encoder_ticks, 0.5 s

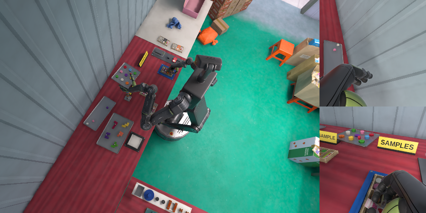R joints -28 13 13 131 54 -69 -2, 291 -170 39, -6 55 -83, 98 17 4, 4, tips 18 33 106, 19 59 107, 6 44 67, -10 41 59, -22 41 53. L joints 39 52 -5 139 29 -104 149, 477 325 424, 93 -33 -17, -23 -88 42, 96, tips 15 12 123, 21 -106 124, 4 -106 125, -13 -107 122, -28 -104 102. Torso joints 457. Base. Camera 52 843 1761, 7 -35 -93, -82 -55 14
1733,2197,2198,3536,2664,1260,2024,4,18,33,106,19,59,107,6,44,67,-10,41,59,-22,41,53,2487,2640,1986,3633,2375,865,3745,96,15,12,123,21,-106,124,4,-106,125,-13,-107,122,-28,-104,102,457,0,0,2048

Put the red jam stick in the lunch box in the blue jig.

1730,2197,2200,3535,2667,1262,2020,2,18,33,105,19,57,106,6,44,67,-10,42,58,-21,40,54,2488,2640,1986,3633,2375,865,3745,96,15,12,123,21,-106,124,4,-106,125,-13,-107,122,-28,-104,102,457,0,0,2048
